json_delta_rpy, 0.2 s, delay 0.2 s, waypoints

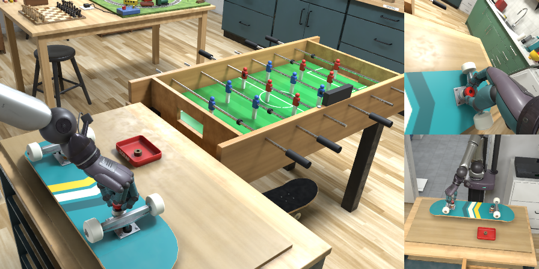R 498 -135 112, -1 2 -100, 79 -62 -2, 18, tips 14 31 124, 24 63 126, 6 63 125, -10 42 56, -22 42 51. Camera 197 -854 774, 51 69 -52, 82 -57 6

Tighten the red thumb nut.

{"arm": {"position": {"x": 1.0, "y": 0.5, "z": 1.2}, "rotation": {"roll": -1.2, "pitch": 0.1, "yaw": -48.7}, "grip": 0.03, "thumb": {"thumb_x": 4.0, "thumb_y": 9.8, "thumb_z": -3.0}, "index": {"index_x": -2.0, "index_y": -8.2, "index_z": -3.0}, "middle": {"middle_x": 0.0, "middle_y": -6.2, "middle_z": -2.0}, "ring": {"ring_x": -0.2, "ring_y": 0.2, "ring_z": -0.1}, "little": {"little_x": 0.7, "little_y": -0.8, "little_z": 0.7}}}
